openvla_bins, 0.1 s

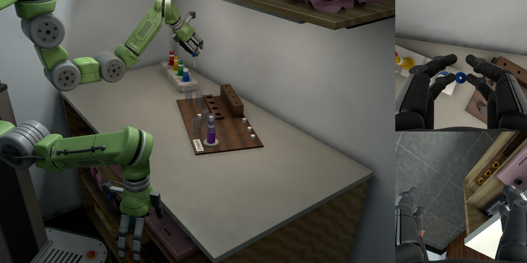R -136 250 988, 1 86 51, 28 -49 83, 126, tips 18 -74 147, 18 74 147, -18 74 147, -18 -74 147. L -7 -347 1691, 47 48 74, 66 38 -65, 12, tips 18 14 147, 18 -14 147, -18 -17 148, -18 17 147. Base. Camera 1556, -1 -86 -51

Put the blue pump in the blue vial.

128 128 128 128 128 128 255 128 128 128 128 128 128 128 128 128 128 128 128 118 128 135 128 128 128 26 128 128 128 128 128 128 128 128 128 128 128 128 128 128 128
